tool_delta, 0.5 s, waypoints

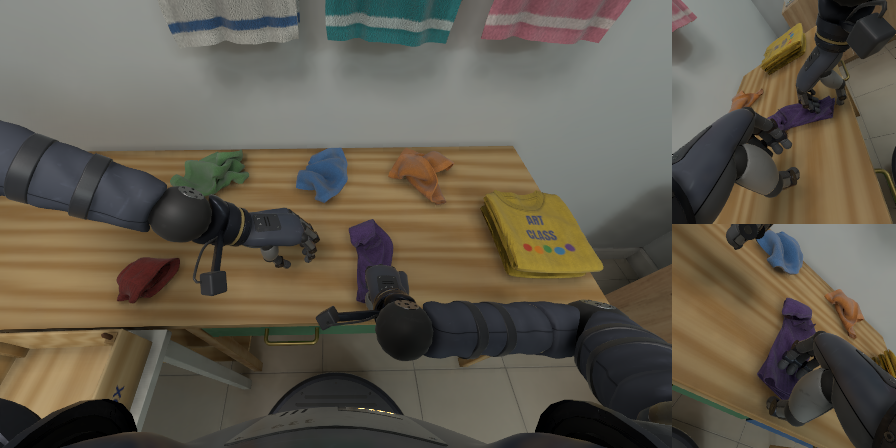R 77 561 212, 1 100 5, 3 -5 100, 39, tips 15 19 124, 21 73 125, 4 74 125, -12 74 122, -28 75 109. L -75 464 251, 13 99 4, -93 14 -35, 26, tips 15 -26 124, 21 -67 125, 4 -68 125, -13 -68 122, -28 -70 109. Base. Head 0 54. Camera 1357, 0 81 58, 100 0 0

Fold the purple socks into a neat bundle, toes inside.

R499506502500500500483t500508500i500489500m500490500r500488500l500490500 L500500500500500500501t500500500i500499500m500501499r500500501l500500500 B500500500
